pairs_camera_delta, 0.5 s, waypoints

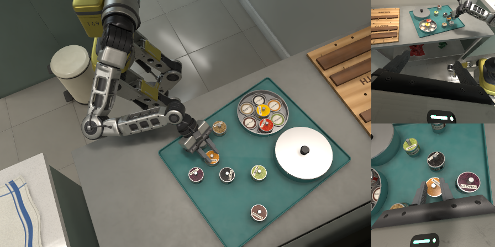R 91 110 1143, 60 70 39, -65 71 -28, 32. L 99 -650 1184, 21 96 17, -97 18 15, 110. Camera 1142, -9 -43 -90

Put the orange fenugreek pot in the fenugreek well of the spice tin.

R: position x=+0 y=+1 z=+2 grip=-32 | L: rotation rx=+0.0 ry=+0.0 rz=-0.1
